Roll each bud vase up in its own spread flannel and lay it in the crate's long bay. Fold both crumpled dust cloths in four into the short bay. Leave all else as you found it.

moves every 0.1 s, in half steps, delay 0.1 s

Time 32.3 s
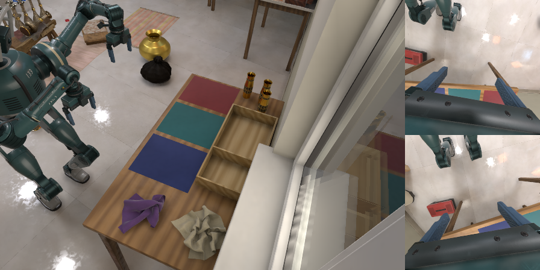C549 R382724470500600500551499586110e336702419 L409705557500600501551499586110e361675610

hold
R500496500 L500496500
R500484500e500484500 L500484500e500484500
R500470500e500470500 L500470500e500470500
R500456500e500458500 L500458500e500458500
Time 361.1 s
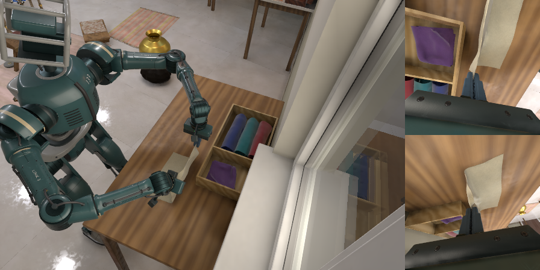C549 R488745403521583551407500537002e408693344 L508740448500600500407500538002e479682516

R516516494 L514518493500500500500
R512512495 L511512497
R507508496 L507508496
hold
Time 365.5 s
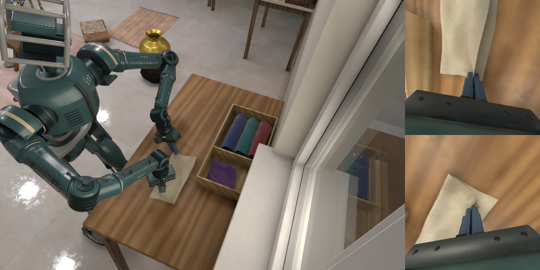C549 R471769410500600500410500457002e421691358 L483769459535591476418542539002e468701544

hold
R500504500
hold
R500500500
R500494500
R502490501
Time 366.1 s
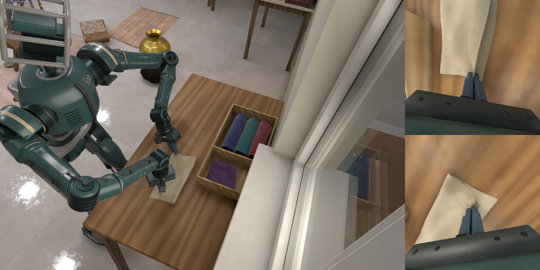C549 R471769410500600500410500457002e421691358 L483769459535591476418542539002e468701544

R502488501
R502488501
R502488501
hold
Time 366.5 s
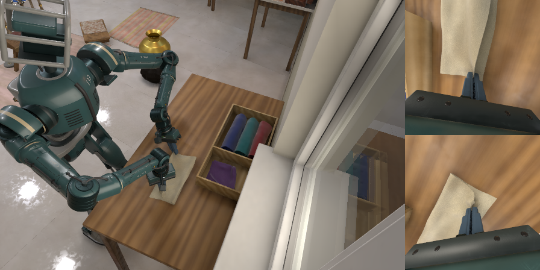C549 R471767410500600500410500457002e421690358 L483769459535591476418542539002e468701544

hold
hold
R494500498498500501540 L498498499500500500534
R491500495498500501540 L498498501e495510505
R489500495500500500538 L496496501e492514506
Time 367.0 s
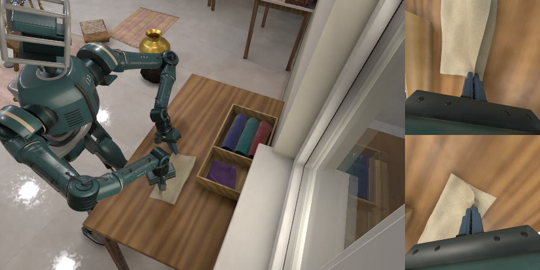C549 R471766410499600499410499457010e421690358 L483768459535591476418542539010e468701544

R489500495 L495498503e492514506
R489500495 L496496501e495510505
R489500495 L496498501e495510503
hold
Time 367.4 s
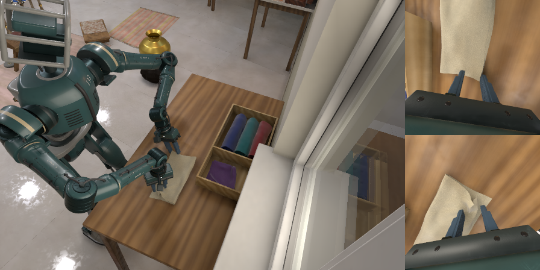C549 R469766409500600499410499457042e420689356 L482768459535591476418542539036e466703545

L499500502
R501500498
hold
hold
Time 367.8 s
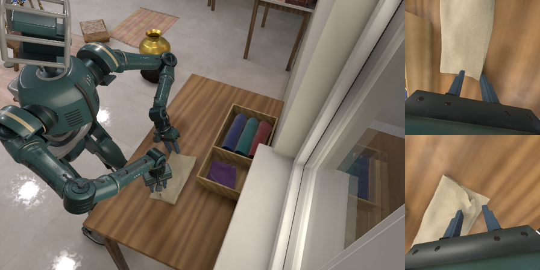C549 R468766409500600499410499457044e420689355 L482768459535591476418542539036e466704545

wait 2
R502500499
R507500496
R509498496
R509498498
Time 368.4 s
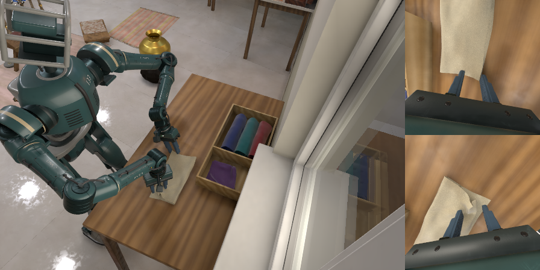C549 R469766408500600499410499457044e420689355 L482768459535591476418542539036e466704545

R513500499
R514500502
R514502504
R515502506
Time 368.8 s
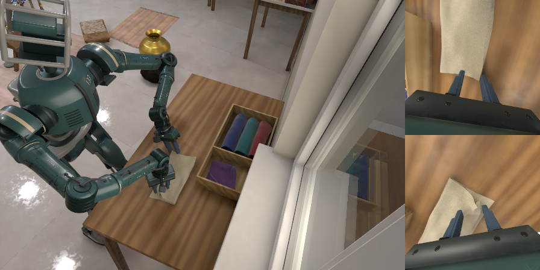C549 R471766408500600499410499457044e421690356 L482768459535591476418542539036e466704545

R513504506
R511504505
R509508505
R508510502
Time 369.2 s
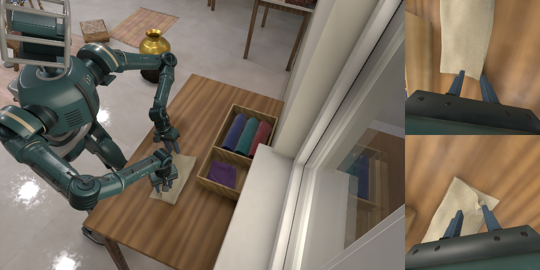C549 R474767409500600500410499457044e422691359 L482768459535591476418542539036e466704545

R506510502
R502508501
hold
R500502500
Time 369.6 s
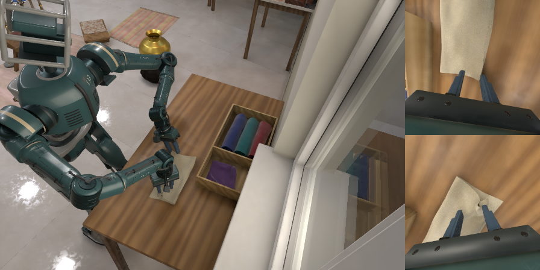C549 R475769410500600499410499457044e423692360 L482768459535591476418542539036e466704545

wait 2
R500502500
R500508500
R500512500
R500514500
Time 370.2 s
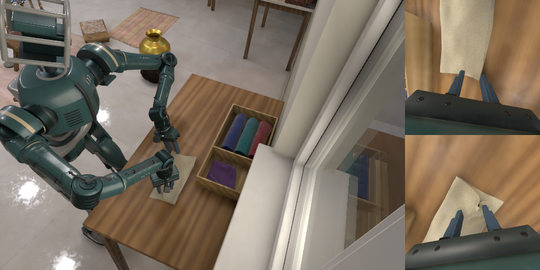C549 R475770410500600499410499457044e423693360 L482768459535591476418542539036e466704545

R500506500
hold
R500500500
R500502500
R500504500
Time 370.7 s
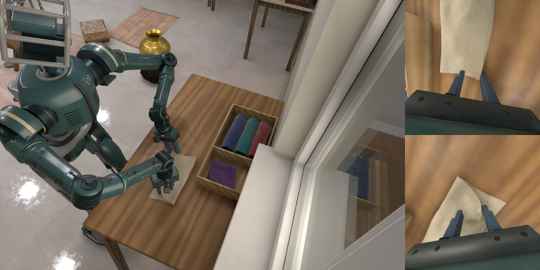C549 R475771410500600499410499457044e423693361 L482768459535591476418542539036e466704545

R500504500
R500504500
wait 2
R494504498500498500528
R483504493
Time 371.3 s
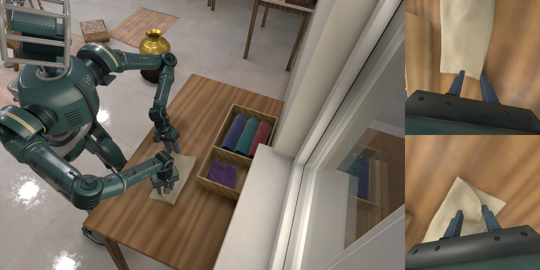C549 R475771410499600499410499457047e423693360 L482768459535591476418542539036e466704545

R479502492
R485504496
hold
hold
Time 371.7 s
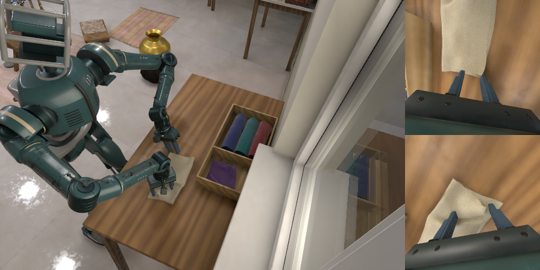C549 R472771409500600499410499456071e421693358 L482768459535591476418542539036e466704545

R498502501
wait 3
R500500500
R500498500
R500494500
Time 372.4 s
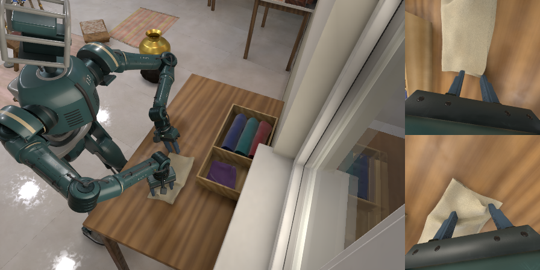C549 R472771409499600499410499456072e421693358 L482768459535591476418542539036e466704545

R500488500
R499482498
R499478496
R500474494
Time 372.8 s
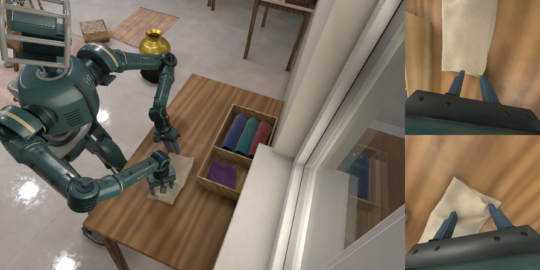C549 R471768408500600499410499456072e421691357 L482768459535591476418542539036e466704545

R498472493
R496472493
R496476493
R497482495
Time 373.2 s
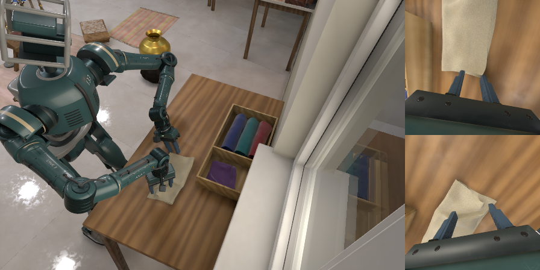C549 R471762407500600499410499456072e420688355 L482768459535591476418542539036e466704545

R499490496
R501496498
hold
hold
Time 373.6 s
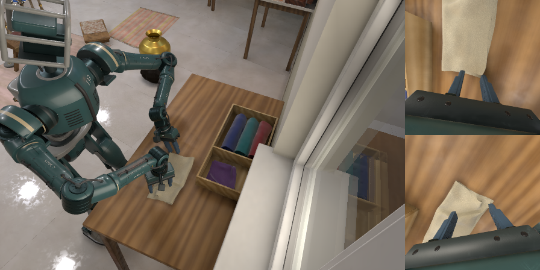C549 R471760406500600499410499456072e419688354 L482768459535591476418542539036e466704545

R499498498500502500500 L498496501500498500512
R495496495500504500500 L496492501
R492492490500504500500 L491486502500500500500
R489490487500506500500 L489482503500502500500
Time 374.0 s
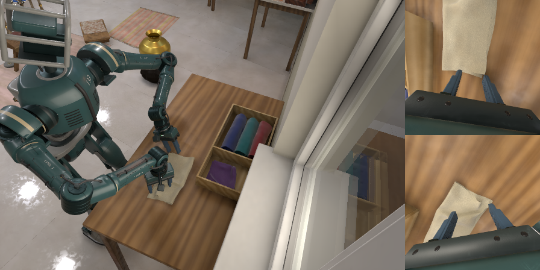C549 R470760405500600499409499458072e418687353 L481766460535591476418542538048e466703545

R487488480500508500500 L489478501502508501500
R484486475500510500500 L493478496504512501500
R481484472500512500500 L497482487506520502500
R477480471500514500500e474482472 L499486479508528502500
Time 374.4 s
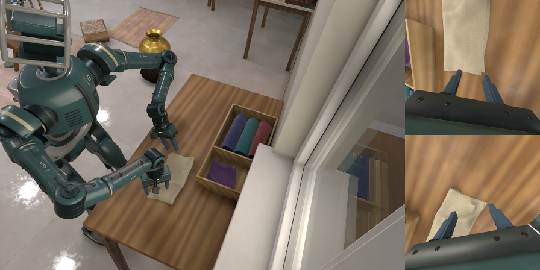C549 R466757400500600499406500465072e414685348 L479762459532591476421540547048e467701545

R475478468500514500500e472482472 L502488476510532503500
R476478467500514500500e471484471 L502490476512534503500
R476480467502514501500 L503490474512534501500
R478480467500514500500 L503490474512534501500
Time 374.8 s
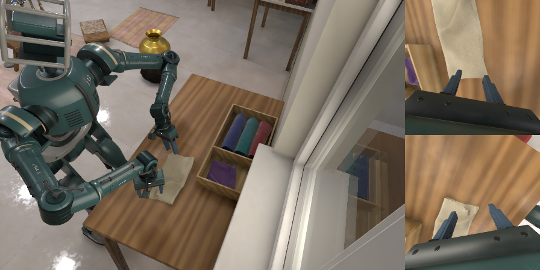C549 R461752393500600500403500475072e408682342 L480759453525594476435534568048e470699540

R478480467500514500500 L505492474512534503500e517482467
R478480467500514500500 L505494474512534503500
R475480468500514500500 L503496472510534503500
R473480468500516500500 L502502469512536503500
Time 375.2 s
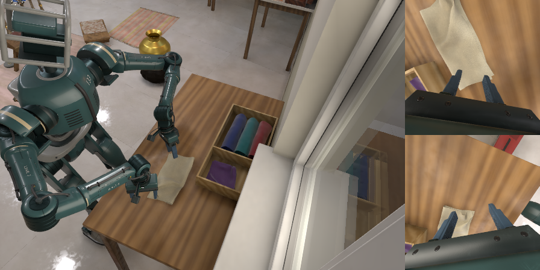C549 R456748386500600500401500485072e400680337 L481758448517596479454527584048e474696533

R475480470500518500500 L502504469512536503500
R477484471500518500500 L502506469512534501500
R476484473500518500500 L502508469510534501500
R478486475500518500500 L503508468510534503500
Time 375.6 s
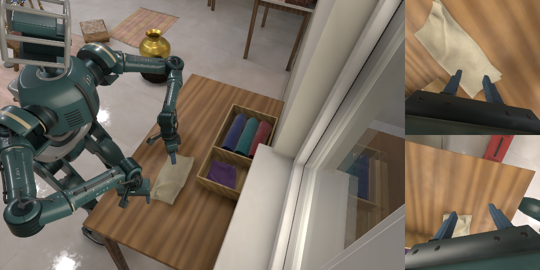C549 R451744380501600500400501499072e393678333 L481759441510598483477518596048e476696523

R475486477499520502500 L503508468512534503500
R476486475499522502500 L503506468512536503500
R476486475500520500500 L502508469512536503500e506492448
R475488477500520500500 L502510471510534501500
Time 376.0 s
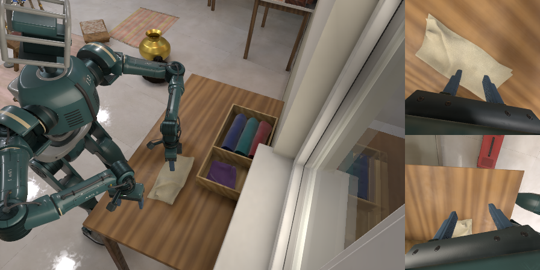C549 R446741375500600500401500512072e388677330 L482761435504599489500511599048e478696515

R479488480500518500500 L503514474510532501500
R480490482500516500500 L502520476510530503500
R483492485500514500500 L501526480510526503500
R487494488500510500500 L502526484508522500500
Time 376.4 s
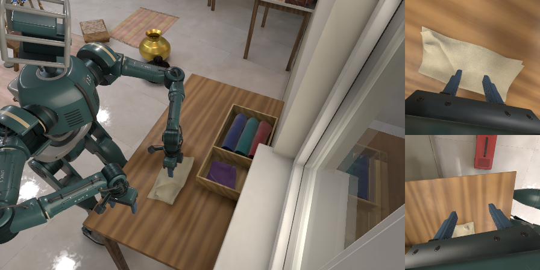C549 R441739371501600500403501526072e379677328 L482765429500600497525503597048e478696503

R492494492500508500500 L503522488504516501500
R495496495 L502514494502510501500
L499508498
hold
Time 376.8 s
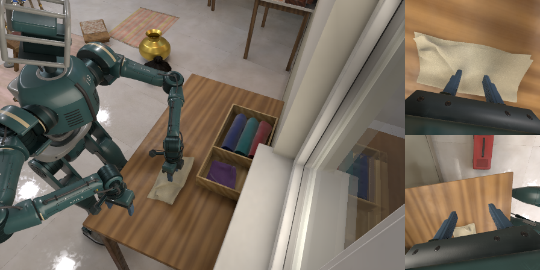C549 R440738369501600500404501529072e377676327 L483768427500600500533501594048e477698500

L500500500
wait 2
L500506500
L500510500
L500510500
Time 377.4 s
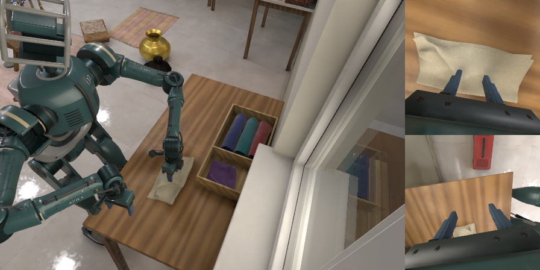C549 R440738369501600500404501529072e378676327 L483769427500600499533501594048e477698499

L500508500
L500508500
L500508500
L500506500
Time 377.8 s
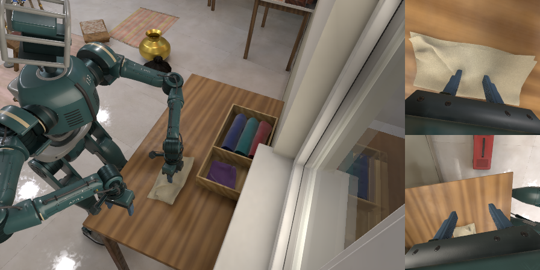C549 R440738369501600500404501529072e378676327 L483771427500600499533501594048e477699499

L500504500
hold
L500504500
L500504500
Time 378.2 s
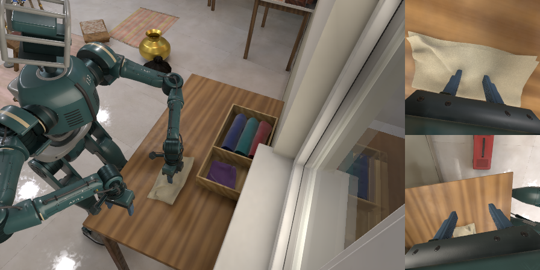C549 R440738369501600500404501529072e378676327 L483772427500600499533501594048e477700499

L500504500
hold
hold
L500504500500500500494
hold
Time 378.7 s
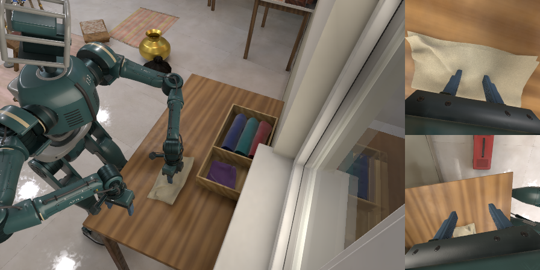C549 R440738369501600500404501529072e378676327 L483772427500600500533500594043e477700499

L500506500500500500494
hold
L498506499499500502494
hold
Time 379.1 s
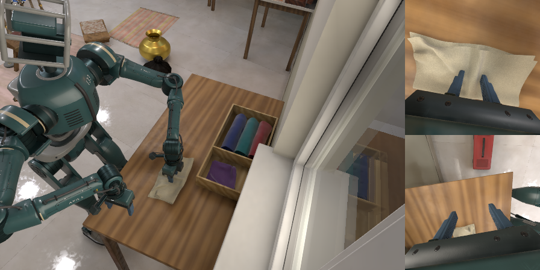C549 R440738369501600500404501529072e378676327 L483772427500600500533500594032e476700499

L498506499500500500494
hold
L498506501500500500494
hold
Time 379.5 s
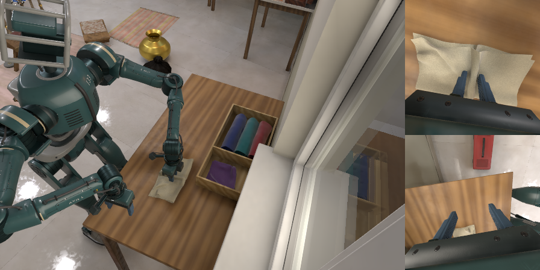C549 R440738369501600500404501529072e378676327 L483772427500600500533500595022e476700499

L499506502499500502494
hold
L500506500500500500495
hold
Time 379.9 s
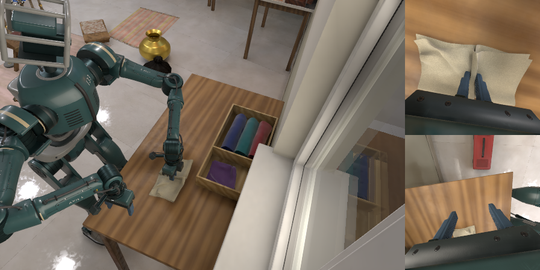C549 R440738369501600500404501529072e378676327 L483772427500600499533501595011e476700499

L500508500500500500497
hold
L499506502
hold
L500506500500500500497
hold
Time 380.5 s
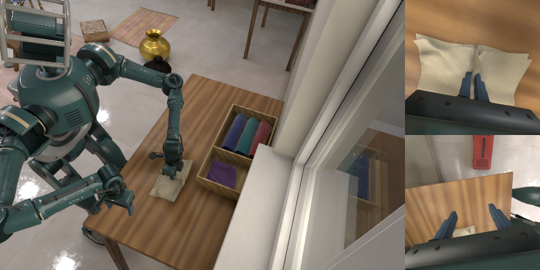C549 R440738369501600500404501529072e378676327 L483772427500600499533501595005e476700499

L498506499500500500497
hold
hold
L500506500499502502504
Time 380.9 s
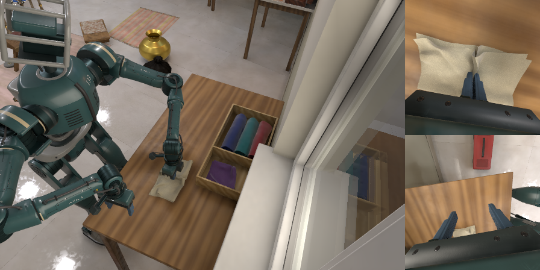C549 R440738369501600500404501529072e378676327 L483772427500600499532500595003e477700499

hold
L499506502500500500500
hold
hold
